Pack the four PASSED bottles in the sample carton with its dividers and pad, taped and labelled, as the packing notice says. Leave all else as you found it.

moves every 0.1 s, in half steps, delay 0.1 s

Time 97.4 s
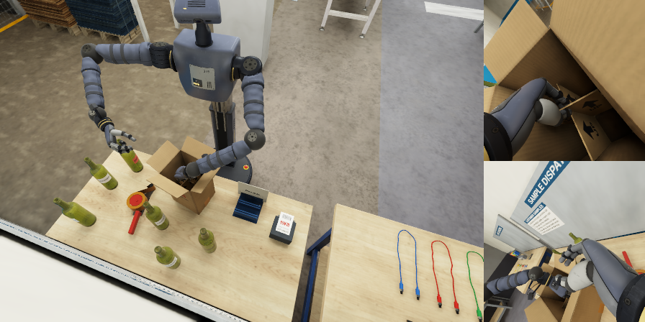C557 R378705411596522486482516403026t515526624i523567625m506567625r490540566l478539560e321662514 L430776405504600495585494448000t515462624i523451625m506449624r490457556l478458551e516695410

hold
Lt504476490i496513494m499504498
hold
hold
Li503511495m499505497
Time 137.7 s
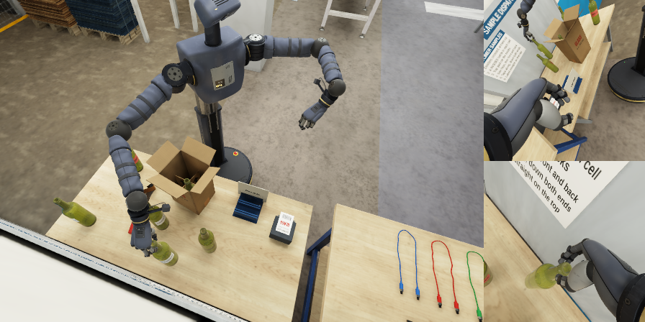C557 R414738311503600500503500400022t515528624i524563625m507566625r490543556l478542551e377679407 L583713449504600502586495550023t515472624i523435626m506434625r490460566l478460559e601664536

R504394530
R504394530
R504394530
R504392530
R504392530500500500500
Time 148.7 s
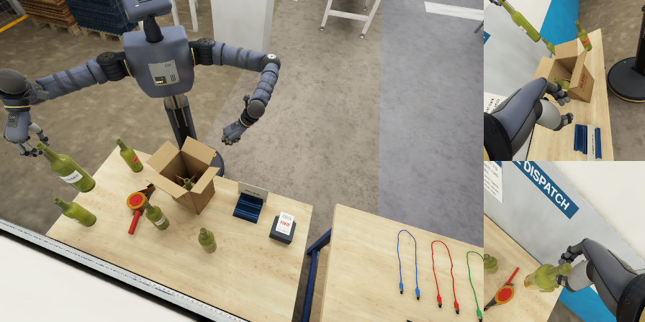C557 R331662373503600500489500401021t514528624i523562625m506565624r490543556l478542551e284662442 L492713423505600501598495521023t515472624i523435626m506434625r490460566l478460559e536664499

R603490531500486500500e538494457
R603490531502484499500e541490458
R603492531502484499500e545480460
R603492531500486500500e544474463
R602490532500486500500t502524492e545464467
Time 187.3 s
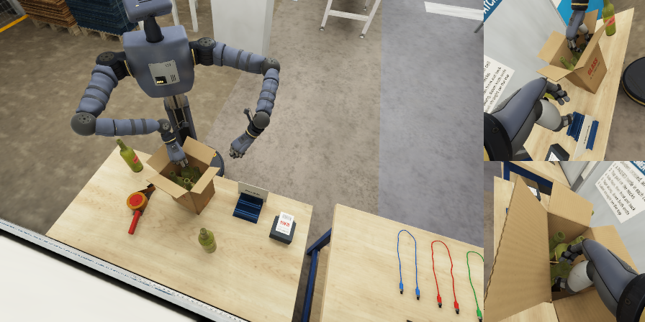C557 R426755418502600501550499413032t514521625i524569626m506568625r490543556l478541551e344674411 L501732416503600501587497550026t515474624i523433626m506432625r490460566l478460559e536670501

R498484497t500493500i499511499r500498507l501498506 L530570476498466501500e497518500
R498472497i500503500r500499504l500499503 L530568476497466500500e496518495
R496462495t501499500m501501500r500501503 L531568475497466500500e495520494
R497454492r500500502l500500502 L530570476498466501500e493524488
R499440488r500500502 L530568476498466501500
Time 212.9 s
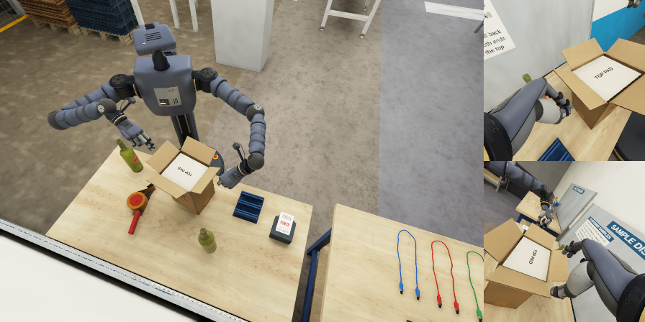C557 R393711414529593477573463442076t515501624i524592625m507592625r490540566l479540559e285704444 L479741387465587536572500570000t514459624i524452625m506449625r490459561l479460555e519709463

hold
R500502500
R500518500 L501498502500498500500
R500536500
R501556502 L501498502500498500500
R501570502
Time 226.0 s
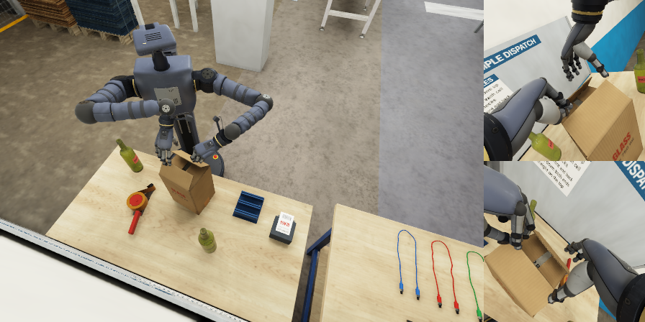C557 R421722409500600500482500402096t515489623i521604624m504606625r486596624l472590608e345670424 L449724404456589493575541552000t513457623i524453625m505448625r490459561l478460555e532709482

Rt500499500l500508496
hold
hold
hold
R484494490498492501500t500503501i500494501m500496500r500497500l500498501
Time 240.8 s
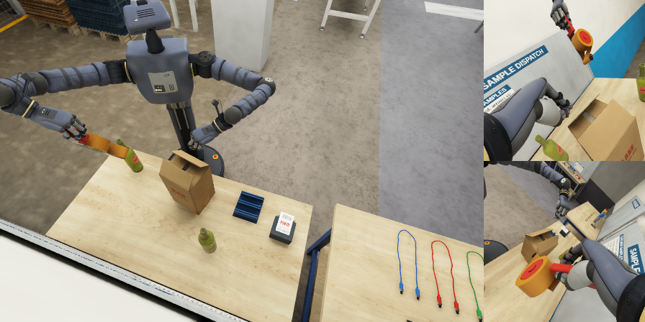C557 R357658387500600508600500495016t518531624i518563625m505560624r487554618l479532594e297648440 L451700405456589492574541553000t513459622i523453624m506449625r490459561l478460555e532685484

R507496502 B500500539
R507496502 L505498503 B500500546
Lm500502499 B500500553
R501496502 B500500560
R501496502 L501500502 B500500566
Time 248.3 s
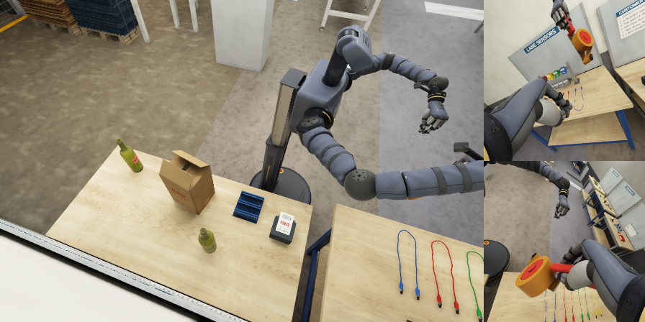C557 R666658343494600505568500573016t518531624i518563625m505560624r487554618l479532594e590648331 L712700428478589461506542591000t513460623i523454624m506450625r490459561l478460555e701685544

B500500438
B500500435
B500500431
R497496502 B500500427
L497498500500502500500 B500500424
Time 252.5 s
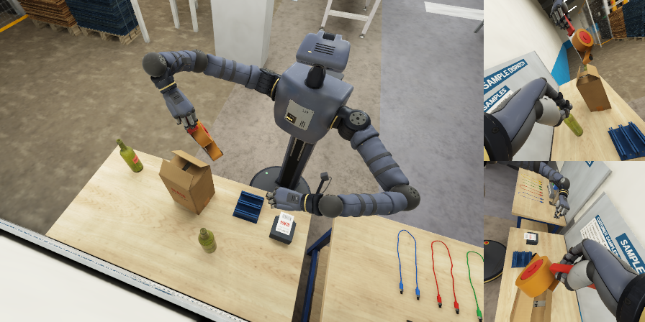C557 R455658401506600505563500423016t518531624i518563625m505560624r487554618l479532594e453648481 L532700344464589527589541481000t513460623i523454624m506450625r490459561l478460555e646685339

R493488543501494504500 L459508512506490498500t499514502i503482504m501486503r500501502l500500501
R488484568499490506500 L435512521509484495500t499533502i504463503m501473502r500502503l501502503
R482482588499488508500 L417514524512480496500t500539500i501458500m500465500r500501505l500501504
R478478599497486510500 L407520525512478496500t501527499i499475498m499474498r500500502l501501503
R473480598499486511500e505504558 L404520527512476496500t502512498i498487497m499485498r500500502l500500502e423486487
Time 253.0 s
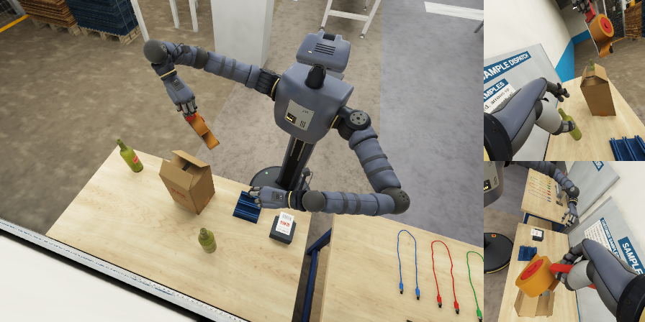C557 R451655417499600504569503428016t518531624i518563625m505560624r487554618l479532593e452650490 L517703348463588530592539496062t512494625i525416627m507418627r490460565l479461558e636686336

R465482591500486510500e506502549 L404520527515476496500t502503500i499495499m500494499r500500501e419482488
R454484584500484510500e506506536 L406518526515476496500
R442490571500484510500e511494530 L410518528512476496500
R433496560500486510500e519468528 L416518533512478496500t500499500
R427504553499486511500e525454526 L420518540515476496500
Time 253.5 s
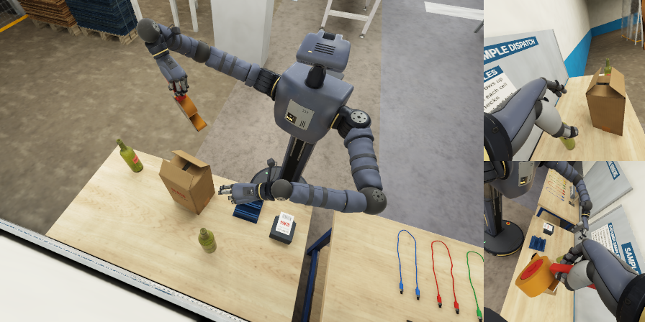C557 R438652440489599501578509438016t518531624i518563625m505560624r487554618l479532593e454651502 L491709356461586533592534521078t514500624i524408626m506408625r490460566l479461560e614682334

R422514549500486513500e522462515 L419516546515474496500t501499500
R422532536500486513500e510482500 L419516556515474496500t501499500
R423550522498484514500e498500491 L423518563513474494500
R427568507498484514500e490516487 L426518568513474494500
R435576495500484513500e486524483 L431514574515474496500
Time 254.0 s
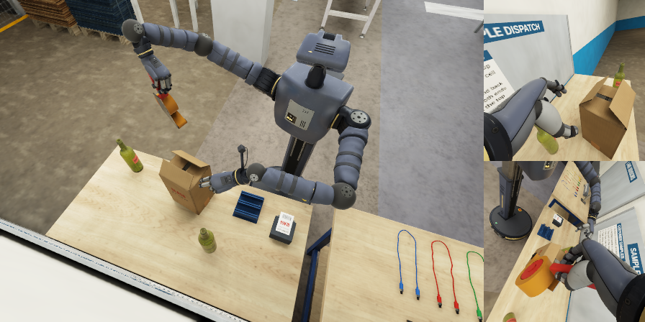C557 R417661450478598497584517449016t518531624i518563625m505560624r487554618l479532593e457644505 L469714371458584535586525545076t515499624i524408626m506408625r490460566l479461560e590684339

R441580490500486513500e486524483 L441514580515476496500
R444578491500486513500e488526481 L446512583515476496500
R445576492499486511500e490526477 L448510586515476496500
R445578492497486512500e487524474 L450512588513476494500e421502565
R451582490497488510500e490526477 L450512582513476494500e427490565
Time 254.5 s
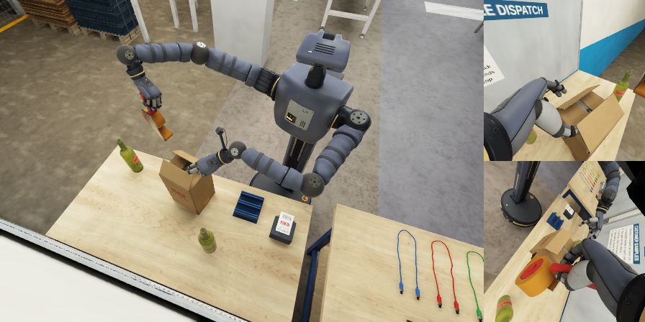C557 R399684447469595492588525460016t518531624i518563625m505560624r487554618l479532593e453651499 L453717393453581536574513566076t515499624i524408626m506408625r490460566l479461560e567690353

R463588491497490505500e489532483 L454510577512478496500e435494569
R481588492496494501500e489536496 L465508563510484497500e447492559
R498584494495498497500e493536508 L476506547507488499500e463482544
R509566495495498494500e495530509 L489502524503492500500e477480523
R510546497496498495500e498520507 L499500508
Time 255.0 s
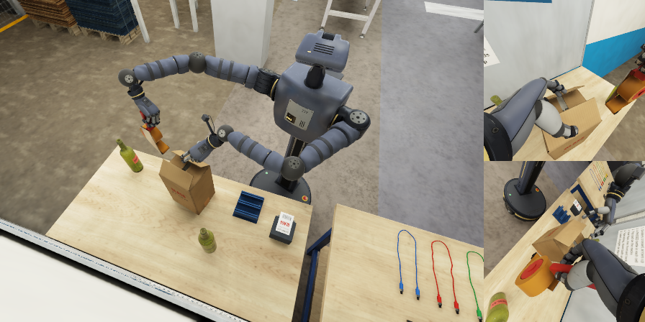C557 R392708445469594487590524465016t518531624i518563625m505560624r487554618l479532593e450660496 L442720410450579536563505578076t515499624i524408626m506408625r490460566l479461560e552687369

R508524497498500497500
hold
hold
hold
R501496502500500503500
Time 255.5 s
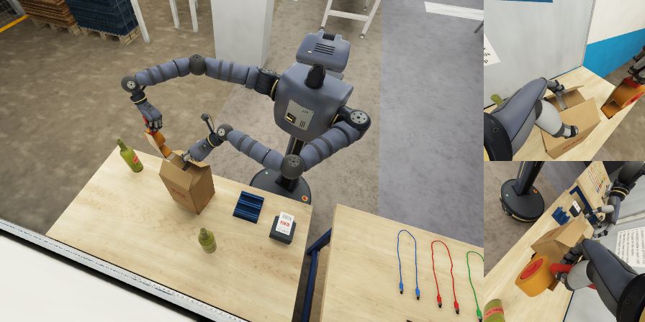C557 R393713444472595485591521465016t518531624i518563625m505560624r487554618l479532593e450663496 L442720410450579535562504578076t515499624i524408626m506408625r490460566l479461560e550686370

R503496500
hold
L504498499
hold
hold
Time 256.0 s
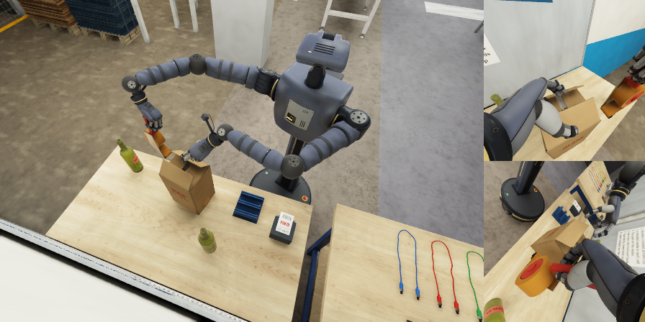C557 R393713444471595485591522464016t518531624i518563625m505560624r487554618l479532593e450663497 L442720410450579535562504578076t515499624i524408626m506408625r490460566l479461560e551686370

R504496479 L505502483
R507494457500498500500 L507504464500498500500
R509494440500496500500 L508508448
R509492434498496501500 L507508444502496499500
R510494441498496501500 L506508449
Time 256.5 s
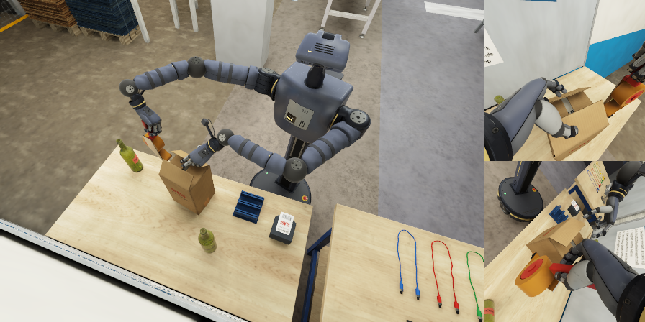C557 R394713435472595484592522466015t518531624i518563625m505560624r487554618l479532593e449663491 L443721403450579535561504579076t515499624i524408626m506408625r490460566l479461560e553687367

R508494455 L506504465
R504496479 L504502482498498501500
L502498496
hold
hold
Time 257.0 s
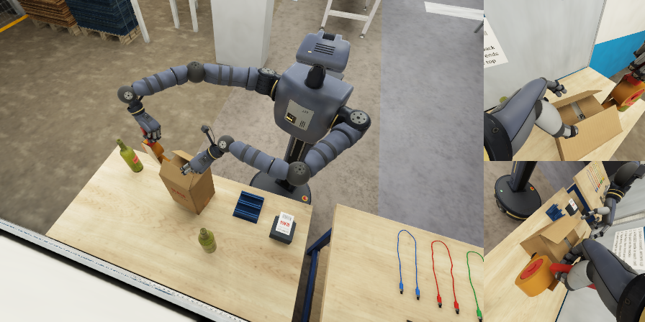C557 R395713427472595483592522467015t518531624i518563625m505560624r487554618l479532593e449663483 L443722396449579534560504580076t515499624i524408626m506408625r490460566l479461560e556688364

hold
hold
R503494498
hold
R503494500
hold
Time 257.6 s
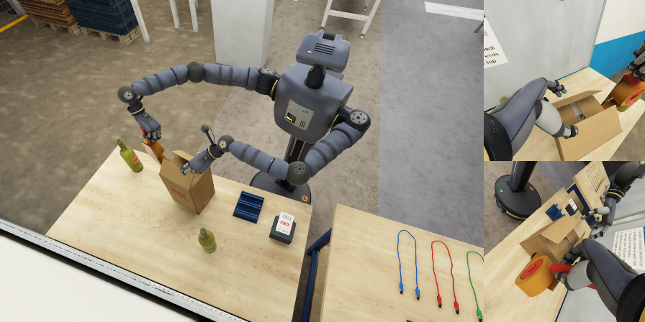C557 R395713427472594483592522467015t518531624i518563625m505560624r487554618l479532593e449663483 L443722396449579534560504580076t515499624i524408626m506408625r490460566l479461560e556688364

hold
hold
L503520500
R504496499 L503544500e504522502
R514496492500498500500 L503558500e501524504
R526496485 L502558499
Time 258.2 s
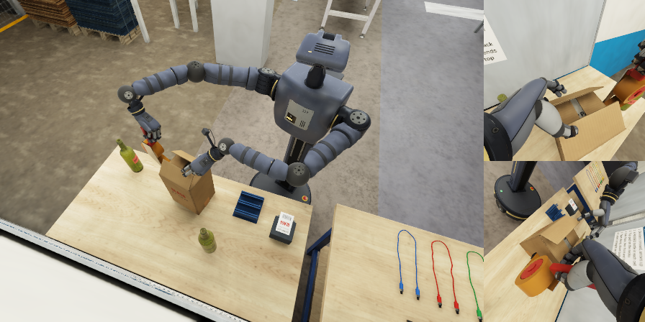C557 R396713427472595483592521467015t518531624i518563625m505560624r487554618l479532593e449663483 L443729396449579534560504580076t515499624i524408626m506408625r490460566l479461560e556690364

R532494480 L503560500
R534494481499500498500e501488514 L503558500
R534496481 L503556500
R532498480499500498500 L503548500t499499501
R531498478 L502534499502500499500t497499501m498501501
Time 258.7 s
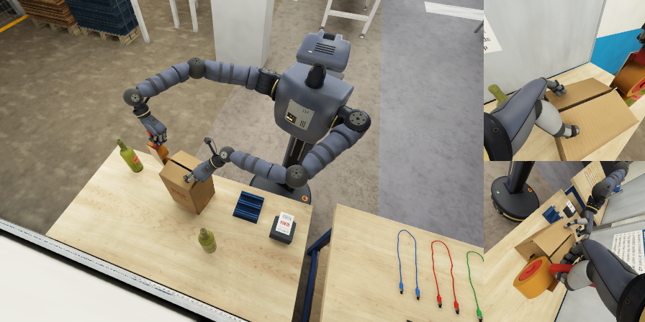C557 R404712422473595483592521468015t518531624i518562625m505560624r487555619l479532594e449661487 L444743396449579534560505580076t517499624i524408626m508408625r490460566l479461560e556698366

R528496481498500497500
R519496485496500495500
Ri501478490m500492496 Lt495500500
Lt496501500
Lt497496500i499502500m498502501r500500499l500500499
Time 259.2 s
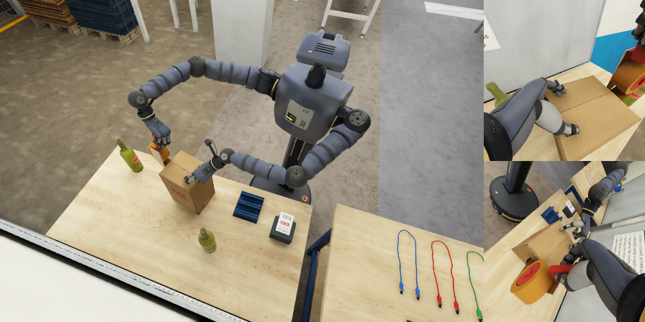C557 R408712419472595483592522468015t517529624i516559624m505558624r487554619l478532594e449661489 L444744396448578534560505580075t517498625i524408626m508409625r490460566l479461560e557700366

Lt498491500i499505500m499505500r500500497l501500497
R500496497493500491500 Lt498484500i499508500m499508500
R499494498489500486500 Lt498486500m499507500r500500497l501499497
R499494498489500483500 Lt498493499i500501500m498504500r500500497l501500497
R500494497489500483500 Lt497501500i501497500m498502501r500500497l500500498
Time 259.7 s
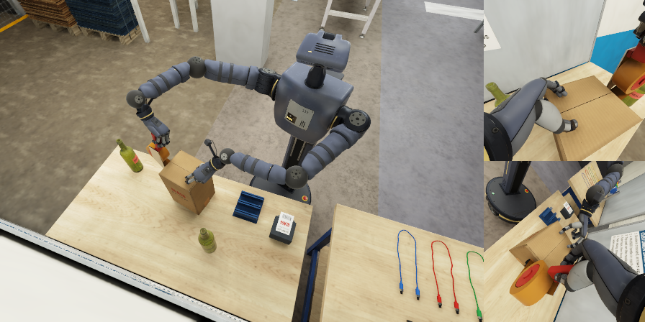C557 R407712419475595481593517467015t517528624i516559624m504557623r487554619l478532594e449661488 L443744396448579534560505580059t518487625i523416626m508410624r490460562l479461556e557700366

R502496496 Lt497505500i501496500m498501501r500500497l500500498
Lt497506500i500496500m498500501r499499498
Lt497508500i500497500l500499499
Lm498499501r500499501l500499501
R506494495494500492500 Lt497507500i500498500r500499502l500500502
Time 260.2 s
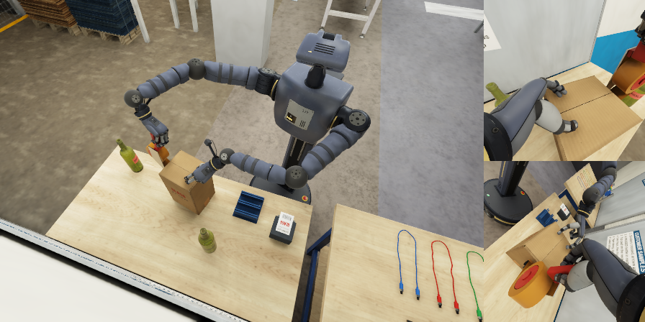C557 R407712419479595479593514466015t517527625i516558624m504557623r487553619l478532594e449663487 L443744396448579534560505580065t518490625i524410626m508410624r490460559l479460553e557700366

R512482493495502491500 Lt497506499r500500503l500500503
R517468492 Lm498499501
R517458492497500492500 Lt497505499r500500502l501500502
R512454493498500494500e503484495 Lr500500502
R511452491e505478491
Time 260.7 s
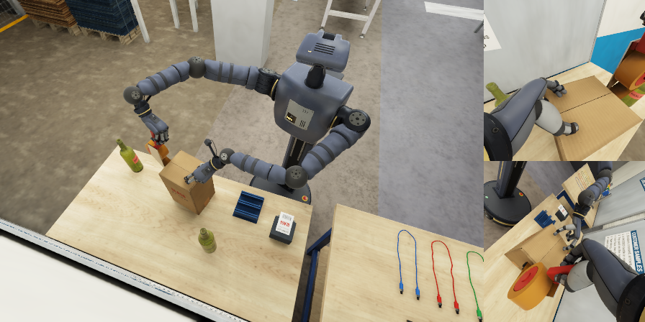C557 R408706419479596480593513465016t517526625i517557624m505556623r487553619l478532594e449661487 L443744396448579534560505580070t518494625i524409626m508410624r490459563l479460557e557700366

R513452490496498495500
R512454493 Ll500501501
R511456494496500495500 Lm498499501
R508460494 Lr500500501
R506466495499500496500
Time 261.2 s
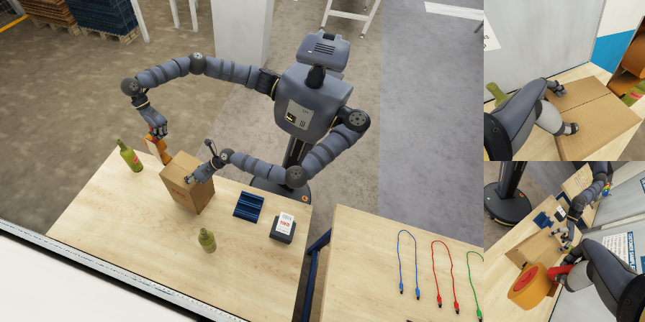C557 R410695418477595481593516466016t517526625i516557624m505556623r487553619l478532594e451655486 L443744396448579534560505580070t518494625i524409626m508410624r490459564l479461558e557700366

R503472498500500500500
R499476498501500502500
R497484500
hold
hold
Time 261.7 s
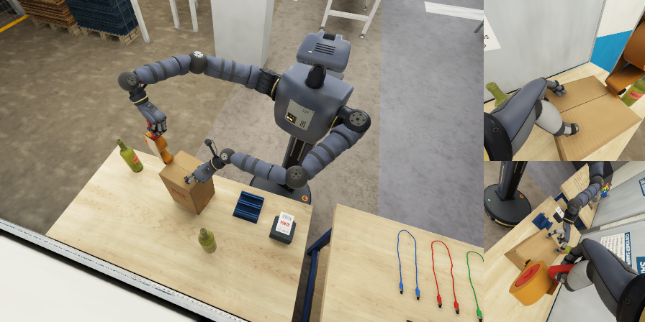C557 R410689418477595482593516466015t518529624i516560624m504558623r487554619l478531593e451653484 L444744396448578534560505580071t517495625i523409626m508409625r490459565l479461558e557700366

hold
R500498500501500502500
L499500498500500500500
hold
hold
R500496500500500503500
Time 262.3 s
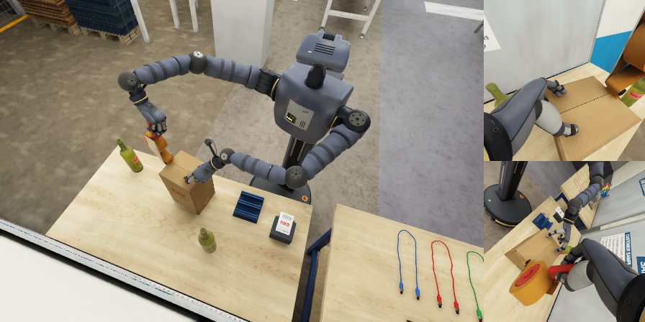C557 R410690418477596482593516466015t518529624i516560624m504558623r487554619l478531593e451653485 L443744396448578534560506580072t516497624i523409626m507410625r490459565l479461558e557701366

hold
L500500500500500500500
hold
L502500499
hold
L500500500
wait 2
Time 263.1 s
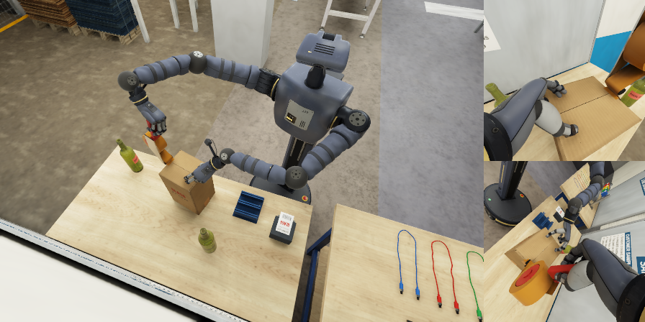C557 R410689418476595482592517466015t518529624i516560624m504558623r487554619l478531593e451653485 L443744396448578534560506580073t515497624i523409626m506410625r490459565l479461558e557700366

hold
R502498496502496499500
R503500495502492499500 Lt500501500i500499500m500498500
R505506493 Lt500503500i500498500m500497500r500500501l500500501
R506512495501496502500 Lt500503500i500497500m500496500
R511512494502498503500 Lt499503500
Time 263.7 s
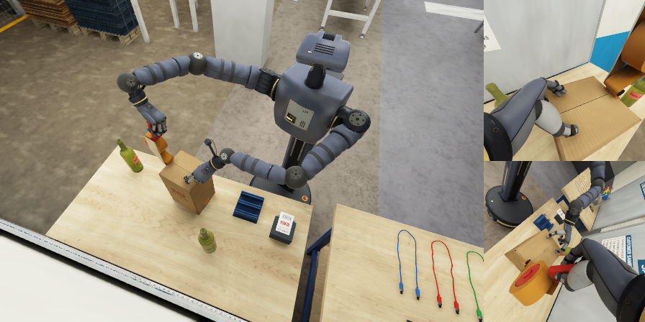C557 R410690417477596482594516469015t518529624i516560624m504558623r487554619l478531593e451653483 L443744396448578534560506580075t516498624i524408626m506409625r490460565l479461559e557700366

R520510490502500506500
R532506482503500508500 Lm500498500
R543506477505500509500
R547508473507500509500
R548510470507500509500e504486502 Lm500501500
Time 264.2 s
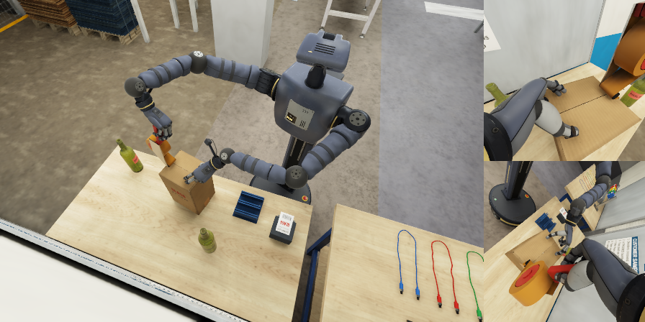C557 R417692413472595484593522471015t518529624i516559624m504558623r487554619l478531593e451653486 L443744396448578534560506580080t515501624i524406626m507405625r490460566l479461559e557701367

R552512469506500511500e504482499 Lm500501500
R555512469506500511500 L505498496
R556514468507500509500 L528496483500500497500
R555516467507500509500 L552494469502498496500
R560520463506500511500e506486482 L572488456e560492437
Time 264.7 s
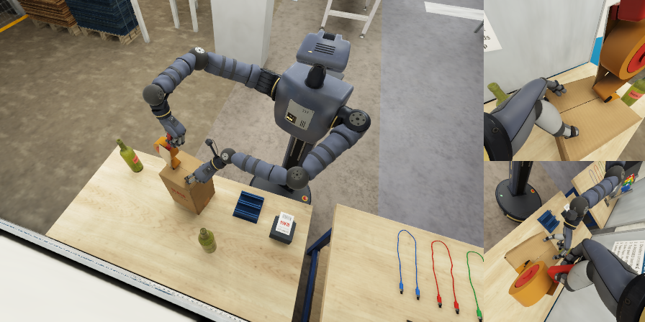C557 R430693406462592490590535473015t518528624i516559624m504558623r487554619l478531593e453649485 L446744395448579534560505580080t515501624i524406626m506406625r490460566l479461559e559700364

R563522463506500508500e507484477 L586482450500500500500e572486430
R563522463506500508500e508486471 L593484453496502498500e578486434
R563524463506500508500e508488465 L592492455496500495500e579488443
R561526465506500508500e510486461 L592498455496500495500e582488448
R560526466505502506500e513486459 L593498457493500495500e587488455
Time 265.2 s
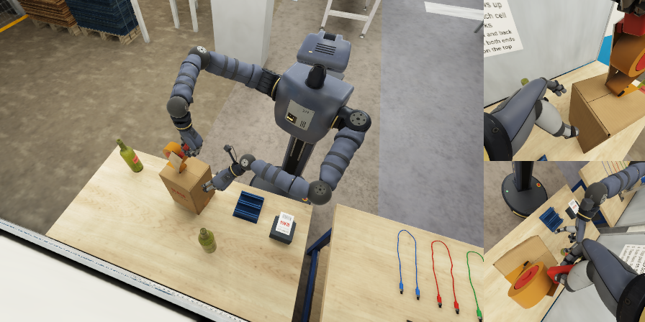C557 R447696396450586497584548476015t517527625i516558624m504557623r487553618l478531593e456643477 L469740383449580532559505580080t515501624i524406626m506406625r490460566l479461559e578698347

R560526463505502506500e515488455 L595500456493500495500e586488460
R562528462507500505500e517490451 L595500456493500495500e590484465
R563528463505500503500e519492450 L595500456495500494500e593484473
R561530465505500503500e519494450 L593500457495500494500e594482477
R561530465504500502500e522496447 L592500458495500497500e599480483
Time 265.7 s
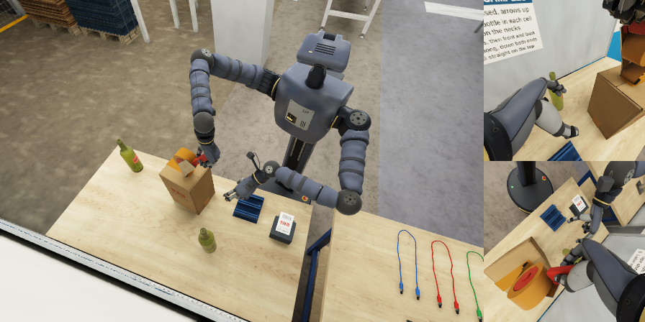C557 R463700387439579503577560479016t517526625i516557624m504556622r487553618l478531593e462637463 L495740371452584527559507580080t515501624i524406626m506406625r490460566l479461559e602695337

R561530465504500502500e526498446 L591498457495500497500
R557528465504500502500e528500448 L592500455495500494500
R555526467503500500500e527504451 L593500457493500495500
R554526468503500500500e527506453 L593498457493500495500
R552528469503500500500e528510452 L593498457495500494500
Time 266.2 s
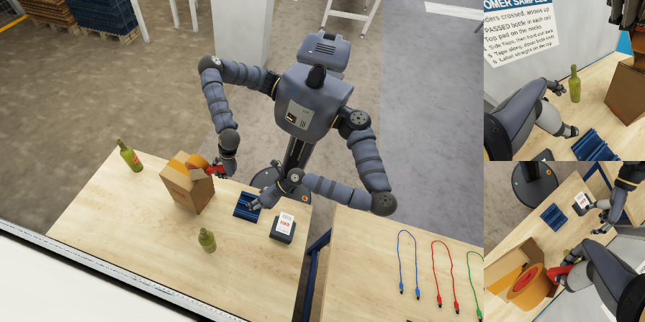C557 R478705378430571509569570484016t517525625i516556624m505555622r488552618l478531593e472634447 L521739359455587522559510580080t515501624i524406626m506406625r490460566l479461559e630689335

R545532473504500505500e526518452 L593498457496500495500
R535534477507500509500e520532451 L593500457495498497500
R532526480508500517500i504477490e526532449 L592498458493498495500
R536524484510500520500l503501499e535532447 L596498460493500495500
R536524484512500521500e544528445 L597498459493500495500
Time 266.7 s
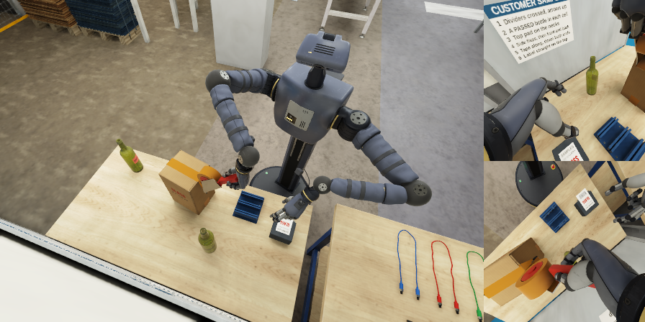C557 R489713371423563513562578489015t518529624i517561625m504558623r487553618l480530591e480640432 L546739347459590517558511580080t515501624i524406626m506406625r490460566l479461559e659683344

R535524483513500523500e548530447 L597498459495500497500
R530522484510500520500m500491496l502500498e543532454 L595500459495500497500
R521518488508500517500e532528467 L593500457493500495500
R511508494 L595498459493498495500
L592496461493498495500
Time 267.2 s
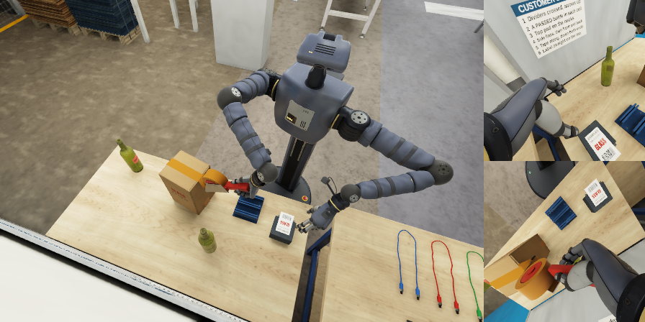C557 R497718366414547519548588497015t518529624i520561625m505558623r487554618l480531591e490648420 L573739335462592512559514580080t515501624i524406626m506406625r490460566l479461559e682679364

L581496467495500497500
R500498503502500503500 L563498473498500497500
L535500483498500497500
L511502494
hold
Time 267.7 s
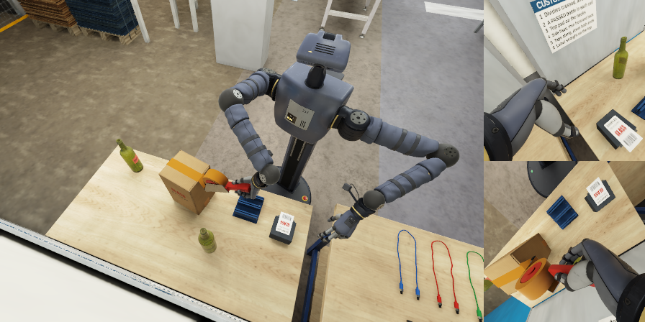C557 R497719366413546519547588498015t518529624i520561625m505558623r487554618l480531591e491649419 L592738327465593508558515580080t515501624i524406626m506406625r490460566l479461559e692675377

hold
hold
hold
R501498502
R500498503 L498500501
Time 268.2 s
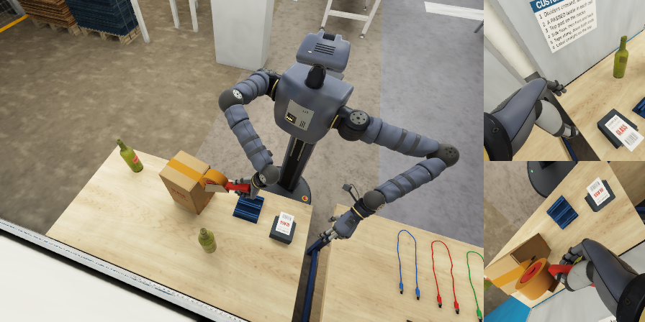C557 R497719366413546519547588498015t518529624i520561625m505558623r487554618l480531591e491649419 L592738327465593508559515580080t515501624i524406626m506406625r490460566l479461559e692675377

hold
L500500503
hold
hold
R503504500502500509500
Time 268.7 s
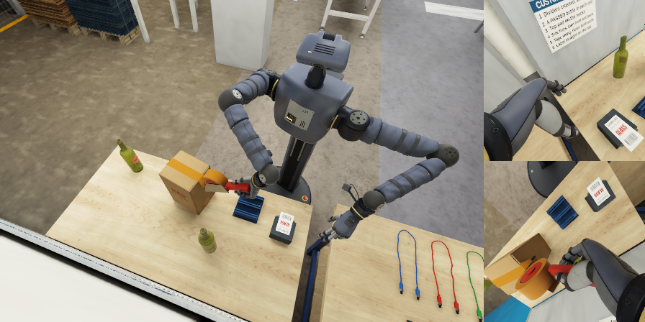C557 R497719367413546519547588498015t518529624i520561625m505558623r487554618l480531591e491649419 L591739327465593508559515580080t515501624i524406626m506406625r490460566l479461559e692675377

R502508499504502512500e513516487
R502510499506502513500e510524487
R501510502507502515500e512524486
R501510502505504516500e514522486
R503510500505504516500e516522488
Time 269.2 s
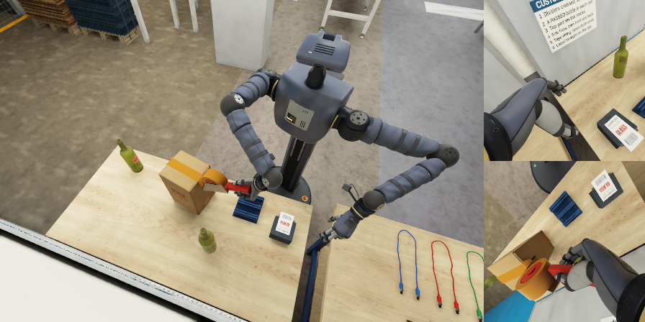C557 R497721367410538522539592500015t518529624i520561625m505558623r487554618l480531591e493653416 L592739327465593508559515580080t515501624i524406626m506406625r490460566l479461559e692675377

R503510500507502515500e519522485
R503510500507502515500e516524488
R503510500505504516500e514526489
R501510502504504515500e513524490
R492506506504502512500e503518495
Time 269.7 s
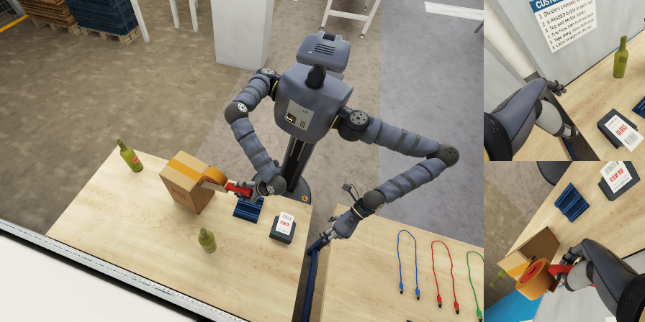C557 R497724367407526526528596503015t518529624i520561625m505558623r487554618l480531591e497660412 L592739327465593508559515580080t515501624i524406626m506406625r490460566l479461559e692675377

R485502510505500509500e494514499
R481500512505500506500e488510504
R483498511505500506500e488506507
R485498510e489506506
Re497502502
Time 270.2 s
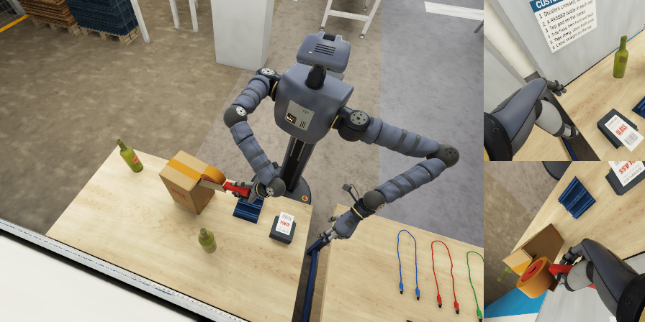C557 R495724368406521527523597505016t518530624i520561625m504559623r487554618l480531590e495663412 L592739327465593508558515580080t515501624i524406626m506406625r490460566l479461559e692676377

Rl502500498
hold
hold
R492510506l502501498e498522497
R492524506e493540498
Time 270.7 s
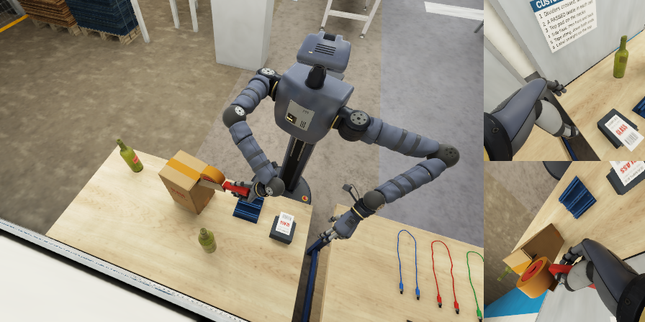C557 R494725368406521527523597505016t518529624i520561625m504559623r487554618l480531589e494664413 L592739327465593508558515580080t515501624i524406626m506406625r490460566l479461559e692676377

R489532506e493542501
R488532507e493544501
R488532507e494548499
R491532507e495544504
R491530507e498538504
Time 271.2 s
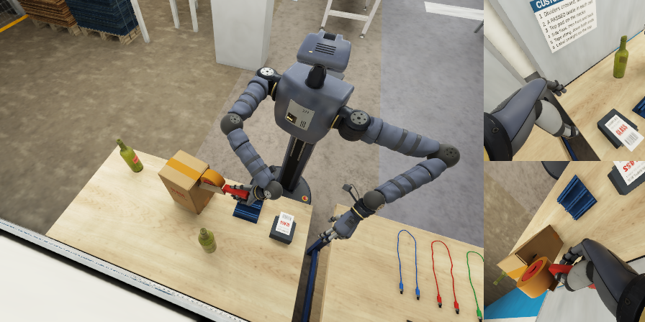C557 R494733369406521527523597505016t518530624i520561625m504559623r487554618l479532588e491675413 L592739327465593508559515580080t515501624i524406626m506406625r490460566l479461559e692675377

R489526506e502530499 Le502504499
R488514507e501516502
hold
hold
hold
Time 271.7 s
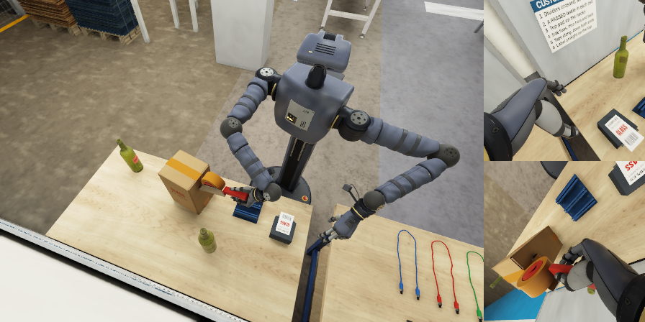C557 R493738369406521527524597505016t518530624i520561625m504559623r487554618l479532588e491681414 L592739327465593508559515580080t515501624i524406626m506406625r490460566l479461559e692675377

R494494505500502503500
R494486502498502497500e484500512
R494480502494502489500
R498476501492500486500
R504474499489500483500e476474514
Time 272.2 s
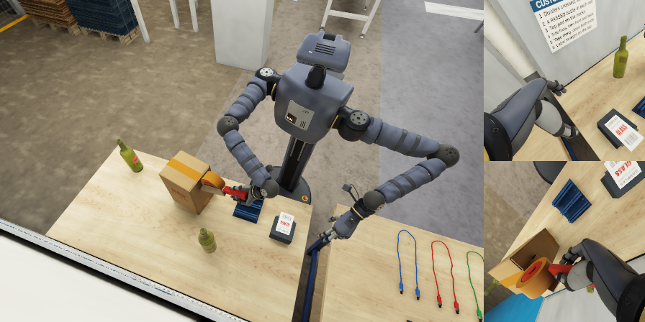C557 R493735369409531527532595500016t518530624i520561625m504559623r487554618l479532589e487681416 L591739327465593508559515580080t515501624i524406626m506406625r490460566l479461559e692675377

R509474498489500483500e477476516
R510472497489500483500e475482520
R508470497490500480500e473488521
R502462499488502479500e468486528
R497454502487502477500e467482529
